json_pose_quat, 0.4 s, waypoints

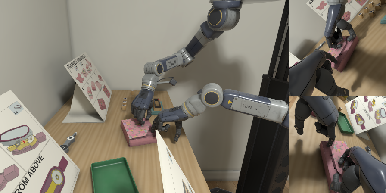R 436 -181 37, -1 0 -100, 72 70 -1, 15, tips 17 26 106, 17 69 108, 6 43 74, -10 41 66, -21 39 60. L 398 -70 39, 14 -11 -98, -77 62 -18, 53, tips 15 0 125, 15 -93 125, 6 -44 74, -10 -40 66, -21 -39 59. Base. Camera 702 508 430, -33 -88 -35, -94 35 2
{"right": {"position": [0.436, -0.181, 0.037], "rotation": [0.003, -0.390, -0.921, 0.001], "gripper": 0.015, "thumb": [0.017, 0.026, 0.106], "index": [0.017, 0.069, 0.108], "middle": [0.006, 0.043, 0.074], "ring": [-0.010, 0.041, 0.066], "little": [-0.021, 0.039, 0.060]}, "left": {"position": [0.398, -0.070, 0.039], "rotation": [0.039, -0.431, 0.898, -0.080], "gripper": 0.053, "thumb": [0.015, 0.000, 0.125], "index": [0.015, -0.093, 0.125], "middle": [0.006, -0.044, 0.074], "ring": [-0.010, -0.040, 0.066], "little": [-0.021, -0.039, 0.059]}, "base": [0.000, 0.000, 0.000]}

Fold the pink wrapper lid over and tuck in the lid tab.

{"right": {"position": [0.435, -0.181, 0.034], "index": [0.017, 0.068, 0.108], "little": [-0.021, 0.039, 0.059]}, "left": {"position": [0.402, -0.070, 0.037], "rotation": [0.038, -0.430, 0.898, -0.078], "gripper": 0.052, "index": [0.015, -0.092, 0.126], "little": [-0.021, -0.040, 0.059]}}
